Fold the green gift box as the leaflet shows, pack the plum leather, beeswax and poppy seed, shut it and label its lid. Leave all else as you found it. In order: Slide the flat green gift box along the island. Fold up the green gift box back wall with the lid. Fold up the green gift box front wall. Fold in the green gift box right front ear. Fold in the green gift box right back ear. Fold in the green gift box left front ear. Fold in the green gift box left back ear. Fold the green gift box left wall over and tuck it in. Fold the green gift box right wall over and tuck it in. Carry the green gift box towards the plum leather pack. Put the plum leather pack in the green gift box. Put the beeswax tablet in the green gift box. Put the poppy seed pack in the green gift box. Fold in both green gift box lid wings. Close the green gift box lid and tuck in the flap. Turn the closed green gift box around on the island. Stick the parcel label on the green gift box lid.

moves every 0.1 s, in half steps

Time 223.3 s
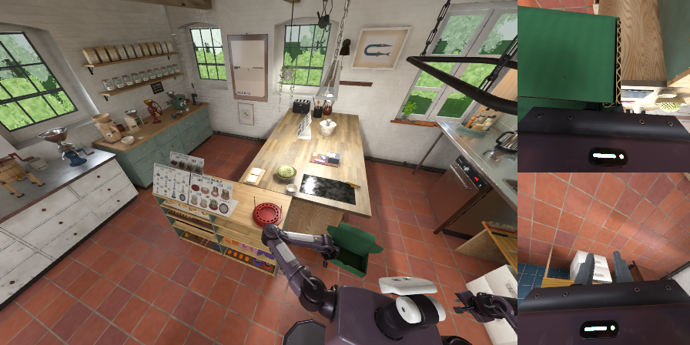C540 R752775308532592522477485596030e716704220 L611771390536571561414500551009e511705367

B511480506
B510483505
B508485503
B506488503
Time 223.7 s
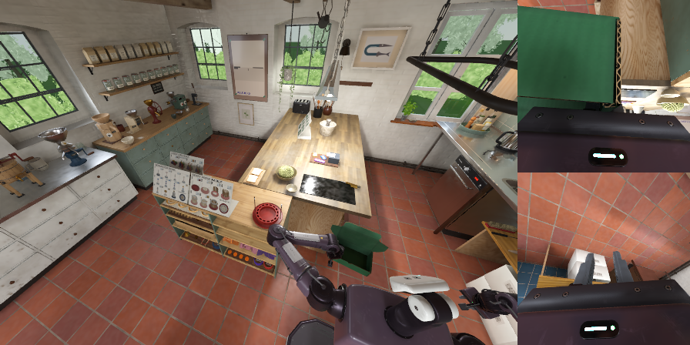C540 R760774311532592523475485596030e726704222 L617771391535571561413500550009e519705367

B505491502
B503494501
B502496501
hold
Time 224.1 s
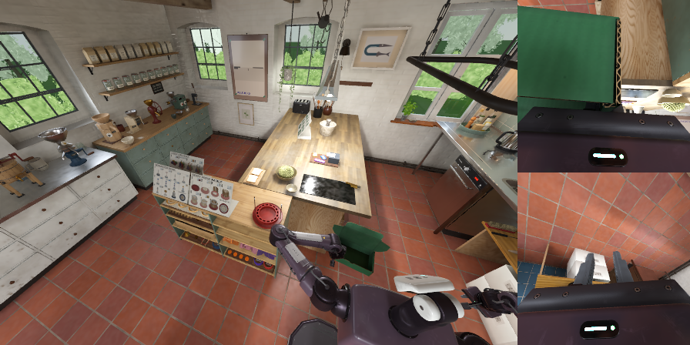C540 R763774312532592523475485596030e730704223 L619770391535571562413500549009e522705367

B502498501
B504495502
B507492503
B509490504
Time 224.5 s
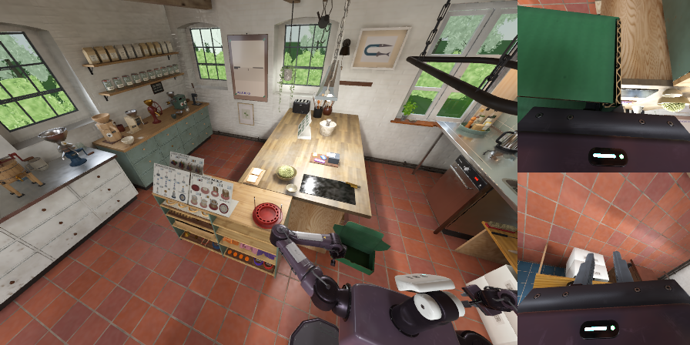C540 R765774314532592523474485595030e732704225 L621770392535571562413500549009e524705367

B512487506
B514484507
B516481508
B519479509
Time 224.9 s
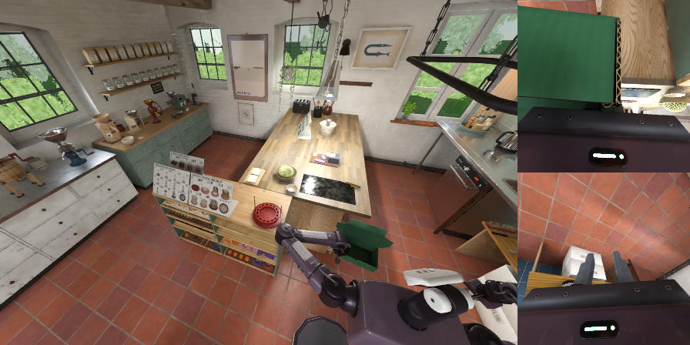C540 R772774320531592524473485595030e742704231 L627771396533571562412500547009e530705369

B521476510
B523474511
B526472512
B528469513
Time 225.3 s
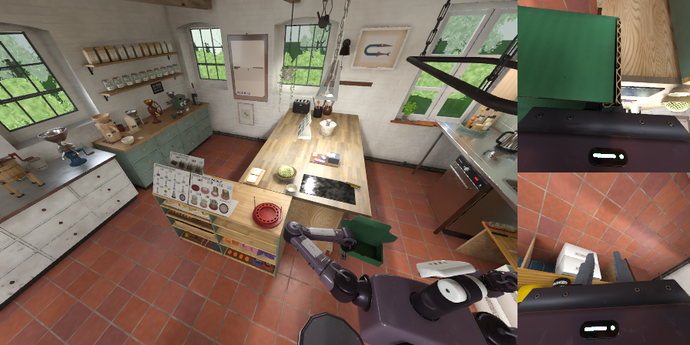C540 R786774333530592525469485594030e757704241 L638770402531571564410500544009e541705372

B529467514
B531465515
B534463515
B536461516
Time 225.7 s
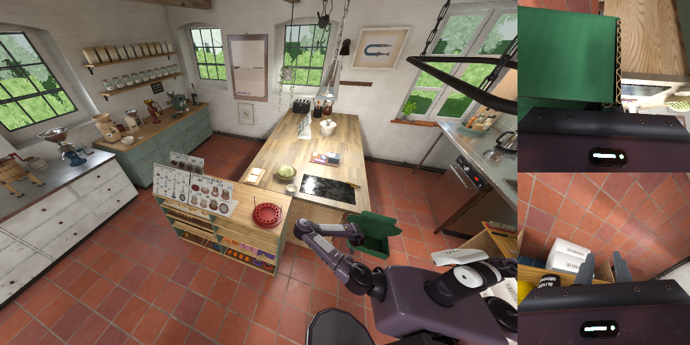C540 R803774348529592526465485592030e777704255 L652770411528571565408500539009e556705376

B537459518
B539457519
B541455519
B542454519
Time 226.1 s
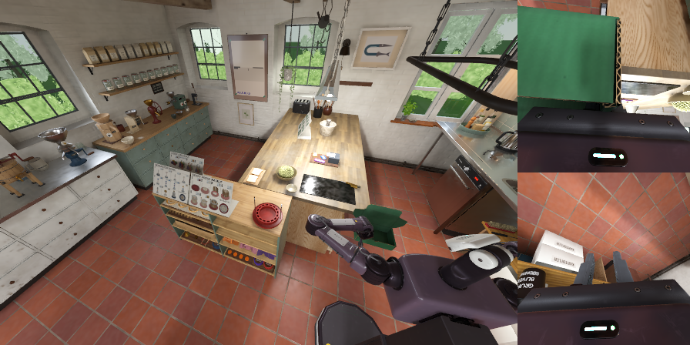C540 R822774369527592528459485590030e801704274 L667770423524571567406500534009e573705382

B543453520
B544452521
B546450522
B547448522
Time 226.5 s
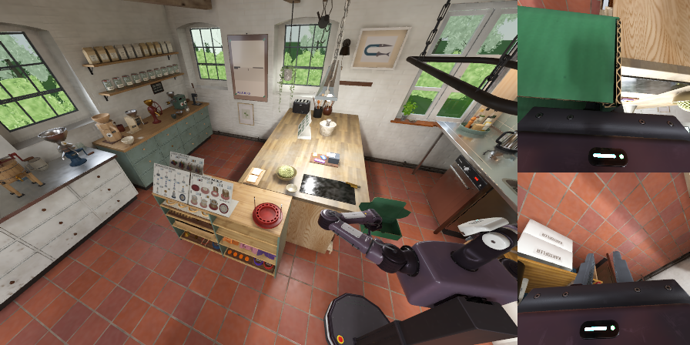C540 R842774393526592530454485587030e827704297 L684770437520571568404500528009e593705390

B548448522
B548447523
B549446523
B550445523
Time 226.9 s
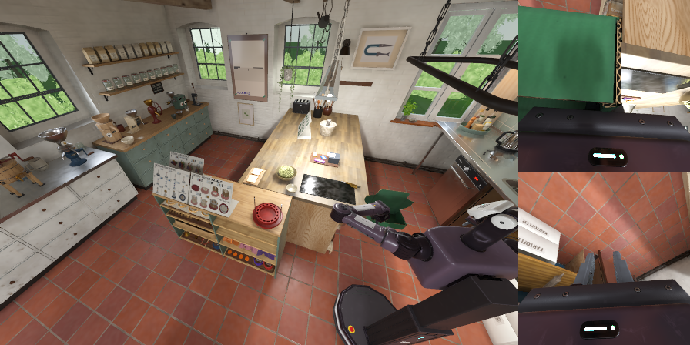C540 R862774421523592531448485584030e854704323 L702770454515571569402500521009e614705400

B551445523
B550445524
B551445524
B551445524
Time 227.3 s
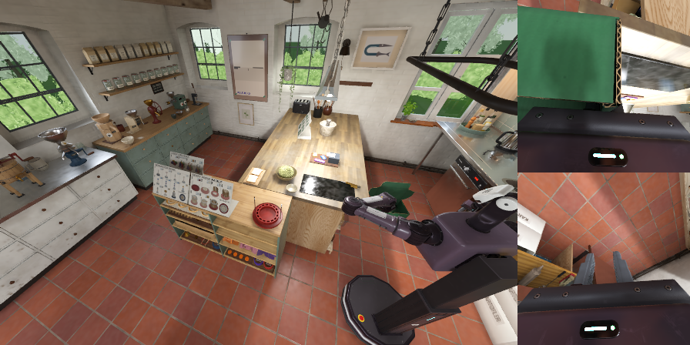C540 R881774452521592533442485580030e880704354 L719770473510571570401500514009e634705413

B551444524
B551444524
B551445524
B550446523
